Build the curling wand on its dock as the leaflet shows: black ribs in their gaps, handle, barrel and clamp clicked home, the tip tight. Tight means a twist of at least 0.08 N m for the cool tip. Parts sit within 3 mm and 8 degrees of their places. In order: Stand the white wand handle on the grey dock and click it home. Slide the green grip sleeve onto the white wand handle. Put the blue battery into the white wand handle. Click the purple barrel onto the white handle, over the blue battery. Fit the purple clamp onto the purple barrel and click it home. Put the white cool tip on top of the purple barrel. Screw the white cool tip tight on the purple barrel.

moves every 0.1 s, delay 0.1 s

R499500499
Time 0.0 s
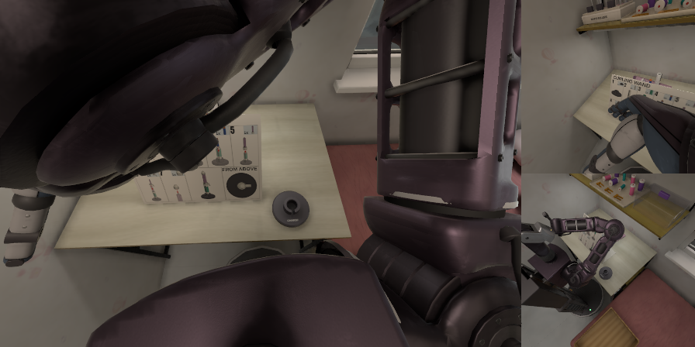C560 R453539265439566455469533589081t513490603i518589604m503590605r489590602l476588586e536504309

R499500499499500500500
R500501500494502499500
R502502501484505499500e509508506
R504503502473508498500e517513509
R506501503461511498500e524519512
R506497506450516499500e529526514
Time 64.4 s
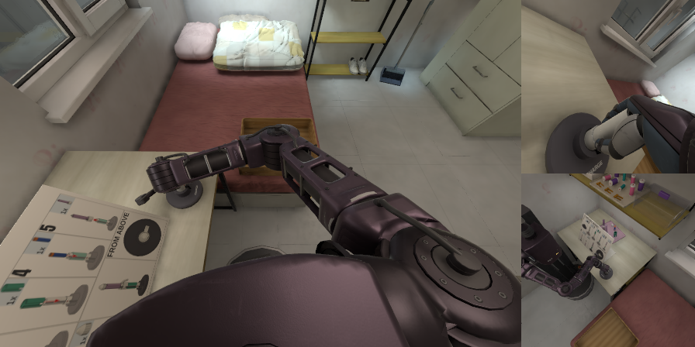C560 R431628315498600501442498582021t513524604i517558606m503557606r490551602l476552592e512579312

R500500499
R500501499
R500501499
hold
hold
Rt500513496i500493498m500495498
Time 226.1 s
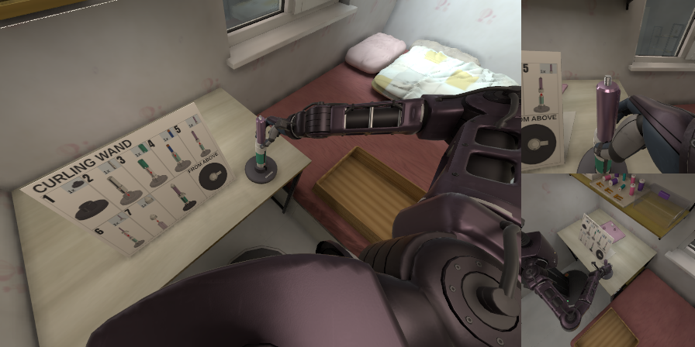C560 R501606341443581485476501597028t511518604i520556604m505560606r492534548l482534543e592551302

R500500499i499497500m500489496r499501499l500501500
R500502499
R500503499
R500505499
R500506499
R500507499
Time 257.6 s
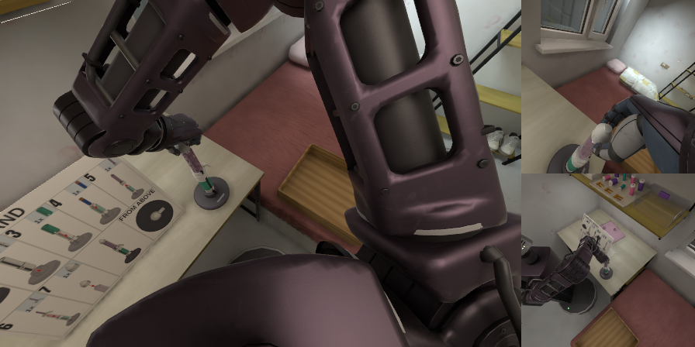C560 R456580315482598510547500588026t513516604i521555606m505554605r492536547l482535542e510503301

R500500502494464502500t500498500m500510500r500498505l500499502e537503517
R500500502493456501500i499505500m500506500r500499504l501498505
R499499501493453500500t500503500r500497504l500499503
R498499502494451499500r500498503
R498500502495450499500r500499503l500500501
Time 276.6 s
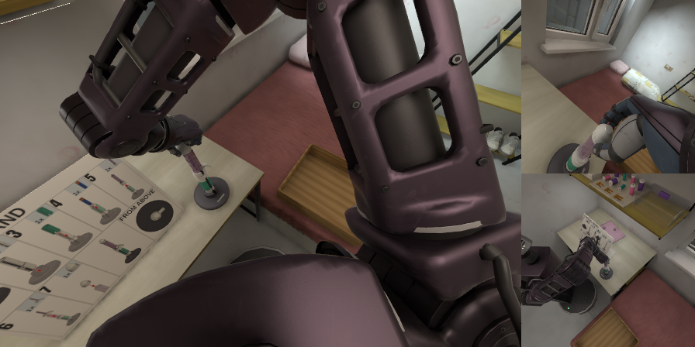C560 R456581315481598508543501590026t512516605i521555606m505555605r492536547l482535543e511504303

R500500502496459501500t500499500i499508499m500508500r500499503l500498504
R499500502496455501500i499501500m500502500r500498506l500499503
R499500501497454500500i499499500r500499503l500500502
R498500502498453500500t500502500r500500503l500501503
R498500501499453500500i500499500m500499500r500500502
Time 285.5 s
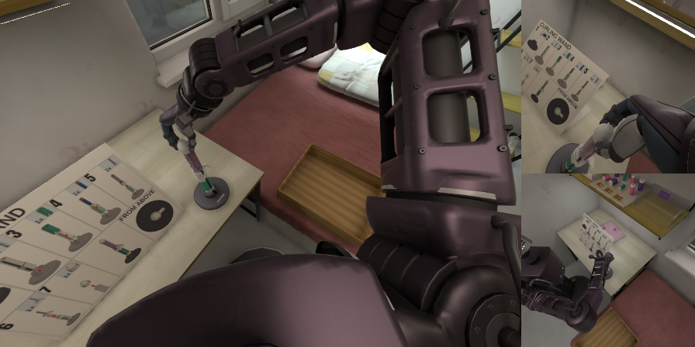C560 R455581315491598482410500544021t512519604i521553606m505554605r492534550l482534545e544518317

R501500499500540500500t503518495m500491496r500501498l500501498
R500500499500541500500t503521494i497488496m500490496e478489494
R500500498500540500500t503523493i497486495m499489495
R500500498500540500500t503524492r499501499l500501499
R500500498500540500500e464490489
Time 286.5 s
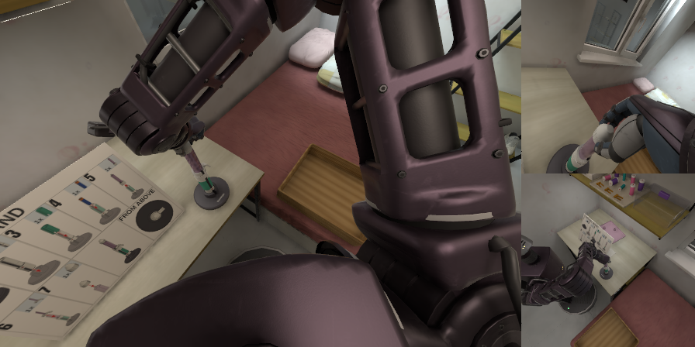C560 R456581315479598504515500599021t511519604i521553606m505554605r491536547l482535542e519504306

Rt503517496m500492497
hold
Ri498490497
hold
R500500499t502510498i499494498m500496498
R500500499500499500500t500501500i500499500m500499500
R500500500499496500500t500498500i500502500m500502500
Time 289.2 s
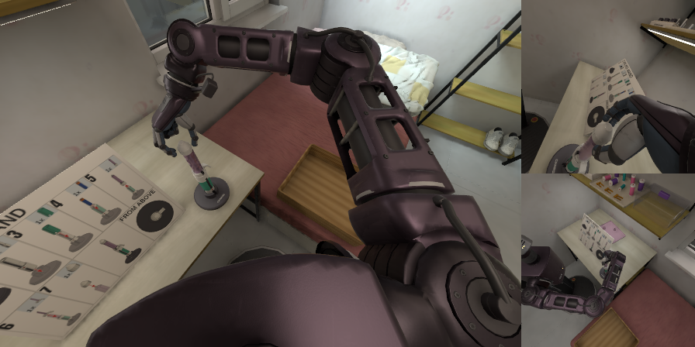C560 R455581315510598481413499450038t512514604i520565605m505564605r492534555l482533549e534542323

R499500499501500500500
hold
hold
R499499497t500504500i500496500m500496500l500499501
R500499496
Rt500504500m500496500
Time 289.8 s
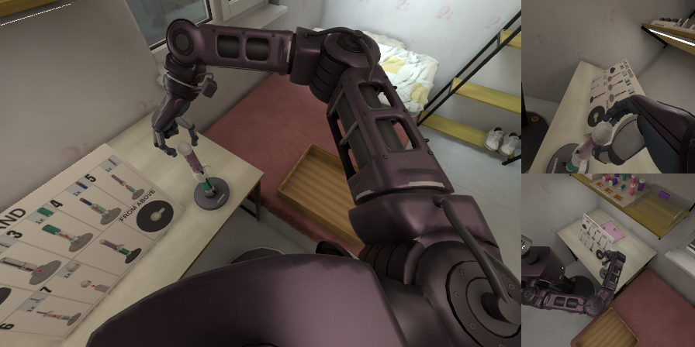C560 R455581315510598482413500450035t512516604i520563605m505563605r492534555l482533550e534542323

Rt500504500i500496500m500496500
Ri500496500m500496500
Rt500498500m500496500
Ri500496500m500496500
R499499498500501500500m500496500
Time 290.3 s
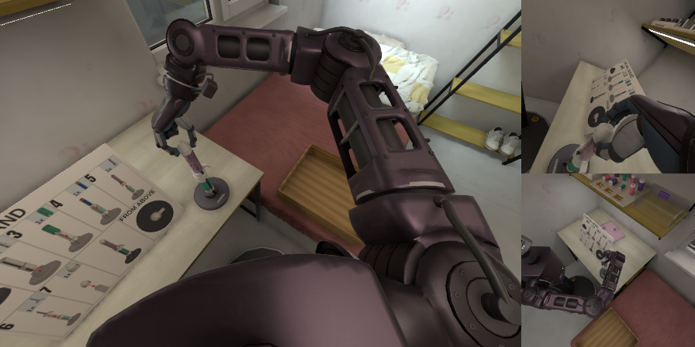C560 R455581314510598482413500450027t512517604i520557605m505557605r492534555l482532550e534542323

R499499499500506500500i500496500m500501500e505493499
R500500500500512500500i500496500m500501500
R500500500500523500500
R500500500500532500500t501506500i499499500m500497500
R500500501500538500500t501514498i498496499m500493498r500500498l501501498
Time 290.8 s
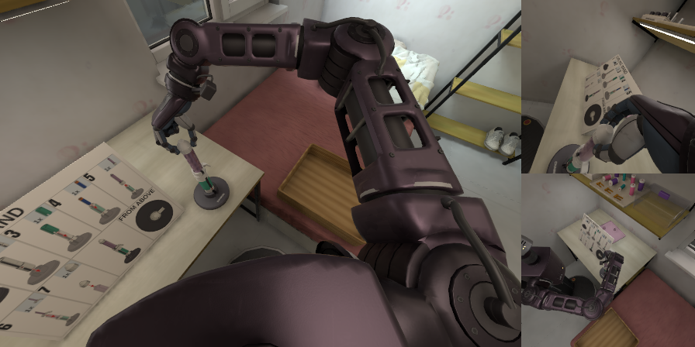C560 R455581315507598481407500465027t512516604i521554605m505557605r492534555l482532550e538538323

R500500501500540500500t501515497i498495498m500492497e517461490
R500500501500540500500t501516496i499492497m500493497r500500497
R500499500500540500500t501515496l501500498
R501500499500540500500t501517496i499491497m500492497r500500498e491454481
R501500499499539500500t501515496i498492497r500500498l500500498e490472487
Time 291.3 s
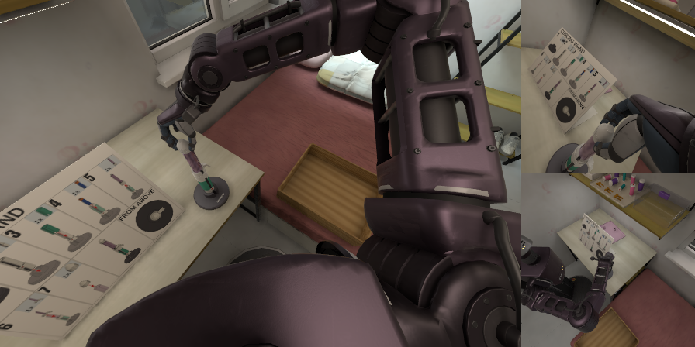C560 R455581315493598481406500535022t512519604i520554605m505554605r492534552l483533548e543515316

R501500499499540500500r500500498l500500498
R500499500500540500500t502518495i498491497r500500498
R500499499501541500500t502520494i498490497m499490496r500500498l500500498
R500499499500540501500t502521494i498489497r500500498
R500500498500540501500r500501498l500501498
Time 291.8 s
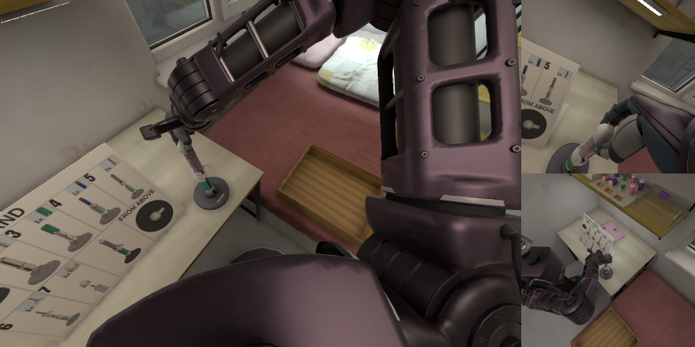C560 R456581316483598490449500586022t512520604i520554605m505554605r492534550l482533545e535510313

R500500498500538500500t502518495i499490497m500491496e463486486
R500500498500531499500t502514497i499493498m500493498r500501499
R499500498500522500500l500501499
R500500498500512500500r499501499
R500500499
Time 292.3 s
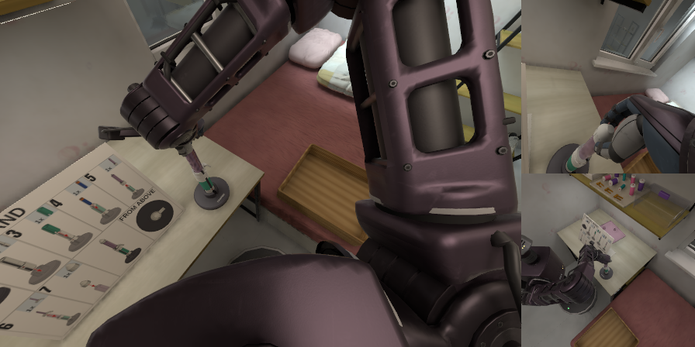C560 R456581316479598499496500600022t512519604i520554605m504554605r492535548l482534543e523506309

hold
hold
R499500499500499500500t501512497i499494498m500495498
R499500499500497500500t500504499i500498499m500498499
R500500499500493500500t500499500i500501500m500501500e506498500
R500500500500487500500t500497500i500503500m500503500
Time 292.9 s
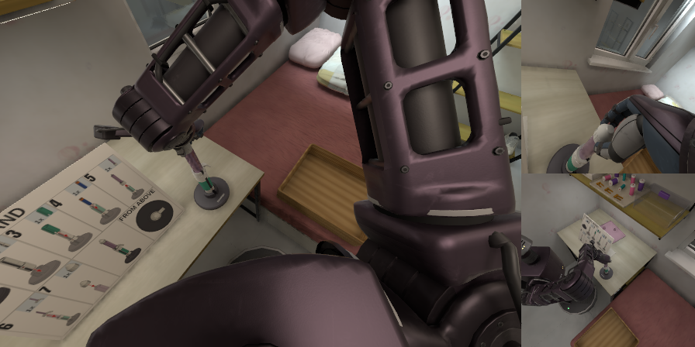C560 R456581315479598500498500600023t512519604i520554605m504554605r491536547l482535543e522506308

R500500500500476500500t500495500i500505500m500505500
R499501501500466500500t500493500i500510500m500510500r500498502l500500502
R500500501500463500500t500497500i500508500m501508500r500498505l500499503e534509510
R500500501500467500500t501500500i500505500m501505500l501497504
R499499500500478500500t500502500m501501500l501498504
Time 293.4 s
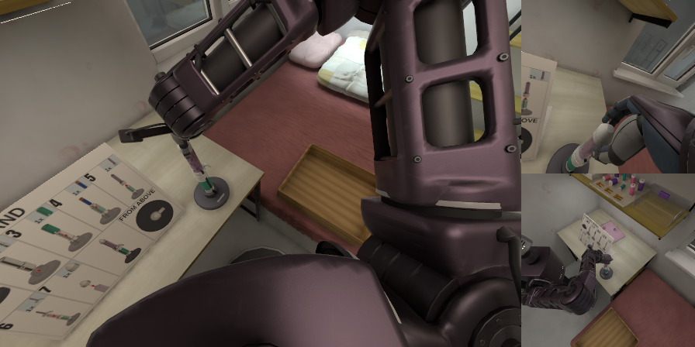C560 R456581316482598490453500588039t512512604i520564605m505564605r491534550l481534545e536509312

R498500499500489500500l500500503
R498500499500496500500t500501500r500500502l500500502
R499500499
Rl500500501
R500499499500500500500r500500502l501500501
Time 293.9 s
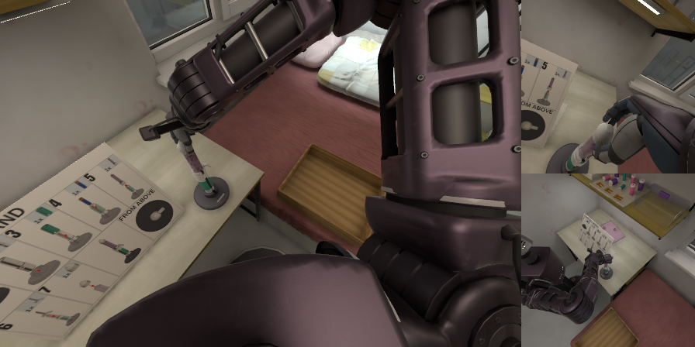C560 R456581316484598487439500579038t512514604i520564605m505565605r491533554l482533549e538510313

hold
R499500499
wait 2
Rt500505500i500495500m500495500
hold
Rm500495500
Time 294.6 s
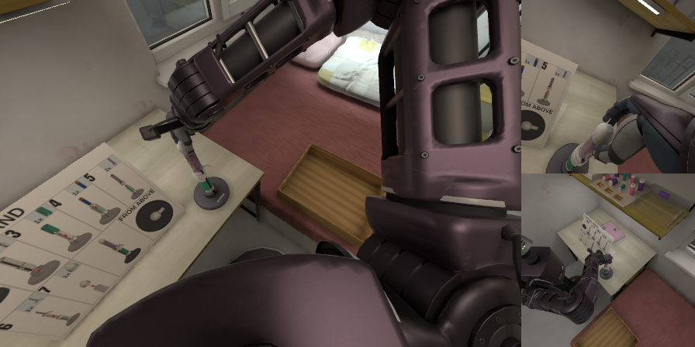C560 R456581316484598487439500579036t512515604i520564605m505564605r491533555l482533550e538510313

Rt500499500i500496500m500495500
Ri500496500m500495500
Ri500496500m500495500
Ri500496500m500495500
Ri500496500m500495500
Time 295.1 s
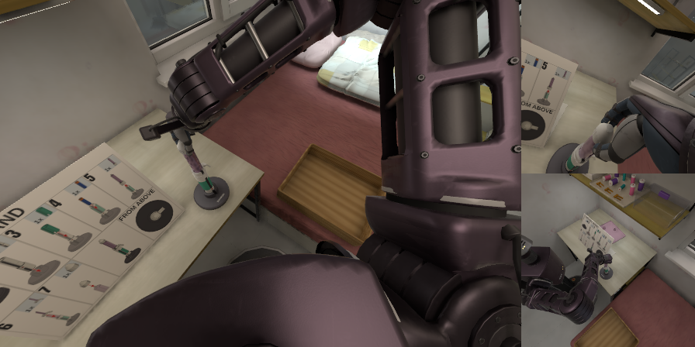C560 R456581316484598487439500579027t512516604i520556605m505556605r491533555l482533550e538510313

Ri500495500m500499500
Rt501506500i500498500m500497499
Rt501518497i499494498m499493497r500501498l500500499
Rt502523494i498491496m499490495r500500497l500500498
hold
Rt502522494i498488496m500488495r500500498l501500498
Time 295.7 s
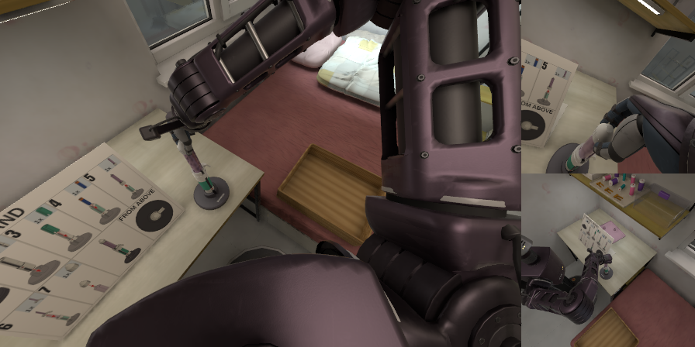C560 R456581316484598487439500579022t512519604i520554605m505553605r491534553l482533548e538510313

R499499499500501500500r500500498l501500498
R499499499500504500500r500500498
R499499499500508500500r500500498l500500498
R499499499501512500500
R499499499501515500500i498489497r500500498l500500498e488494496
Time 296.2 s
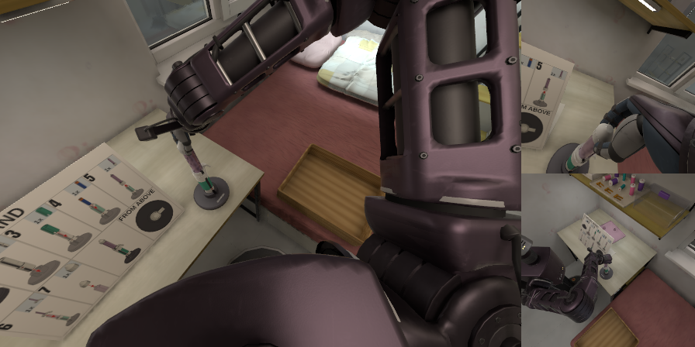C560 R456581316483598489447500585022t512518605i520553605m505552605r492534550l482533546e536509313

R499499499500517500500
R499500499500518500500
R499500498500517500500
R500500498500517500500t503524493i498489496m499488495r500501499l500501499
R500500498500517500500t503522494
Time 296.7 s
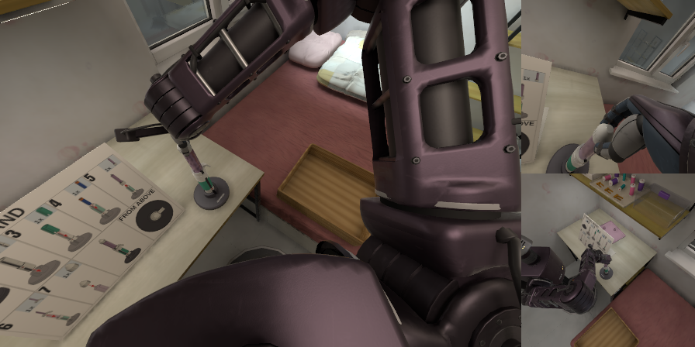C560 R456581316480598494473500596022t511519604i520553606m505553606r492533549l482533544e529507311

R500500498500518500500e483494493
R500500498500517500500t505523493r500501499l500501499
R500500498500516500500t506526491i498487495m500486493
R500500498500515499500t507529490i498486495m500485493r500501499
R500500499500512499500t507530489i498485494m500484492r500501499
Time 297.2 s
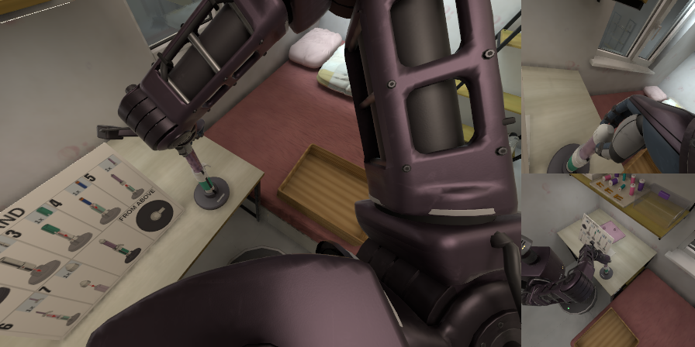C560 R456581315479598500501500600021t510519604i520553605m504553606r492535547l482535543e522506308

R500500499501507500500e491494493
R500500499
R500500499500501500500e495491492
Re497493494
hold
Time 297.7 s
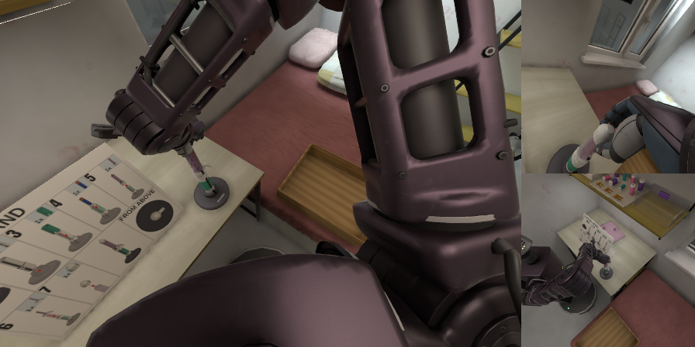C560 R456581316479598502507500600020t509519604i520552605m504553606r492536547l482535543e519504306

Rt509530489
hold
hold
R499500499500503500500
R499500499500506500500e497506503
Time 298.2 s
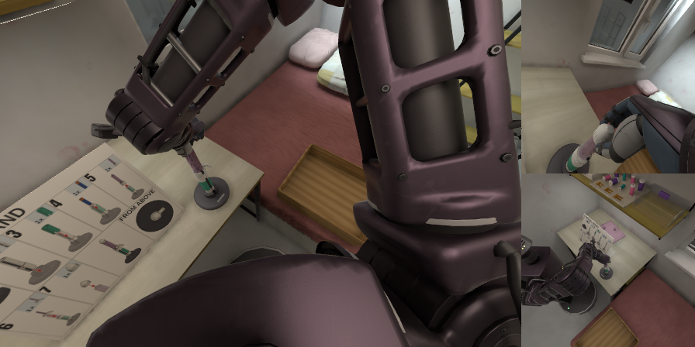C560 R456581316479598502508500600021t510519604i520552605m504553606r492536547l482535543e519502305

R500500499500510500500e496511506
R500500499500513500500e494514508
R500500499500514500500t510530489i497485494e492514507
R500500498500512500500
R500500498500508500500
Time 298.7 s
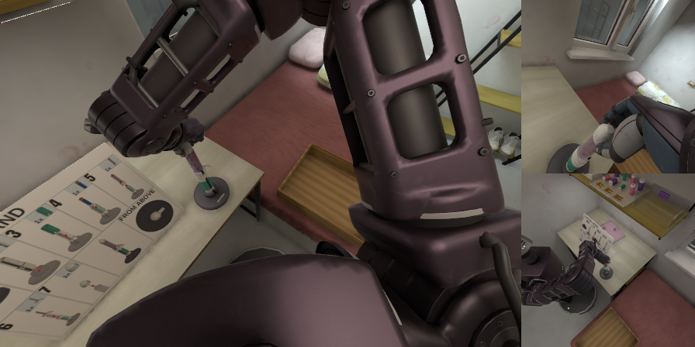C560 R456581315480598505525500597021t509519604i520552605m504553606r492536547l482535543e517507307

R500500499501505500500
hold
hold
Rt513530488
hold
hold
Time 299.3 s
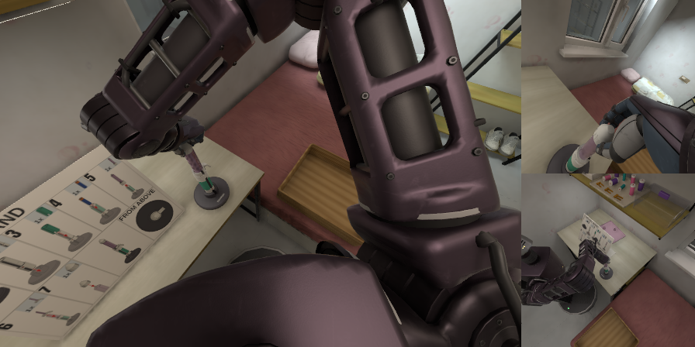C560 R456581315480598507530500595021t509519604i520552605m504553606r492536547l482535543e515508307

R500500499500503500500
R499500499500505500500i497484493e495497496
R499500499500506500500e493496494
R499500499500507500500
R500500499500506500500e493497495
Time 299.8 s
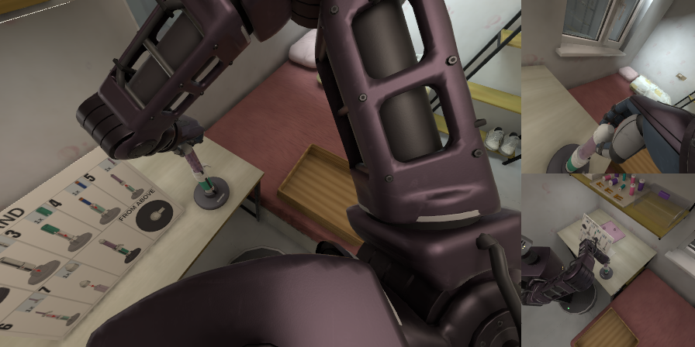C560 R456581315480598508535500594020t509519604i521552605m504553606r492536547l482535543e513506306

R500501499500505500500t514530488i496484493
hold
hold
hold
hold
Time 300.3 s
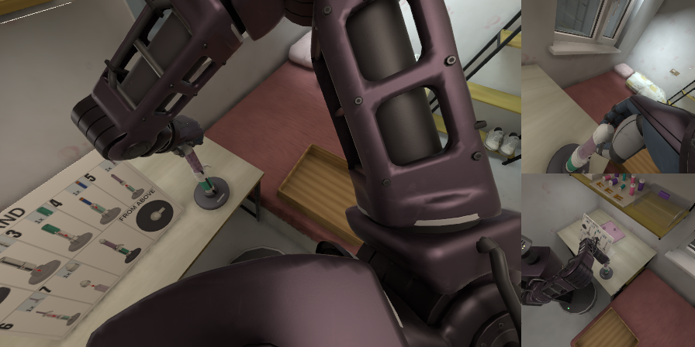C560 R456581315481598508540500592021t509519604i520552605m504553605r492536547l482535543e512506305

R499501500500499500500t515531488
R498502500500496500500
R498503501500493500500e505506506
R498503501500493499500
R498504501500495499500e504508508
R498504500500497500500e503507506
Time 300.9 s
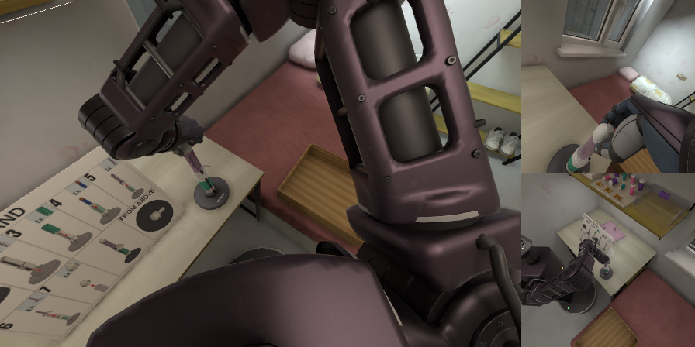C560 R456582316481598507531500595021t512519604i519553605m504552605r492536547l482535543e514507307

R499503500
R499502500
R498501500m501486494
hold
hold
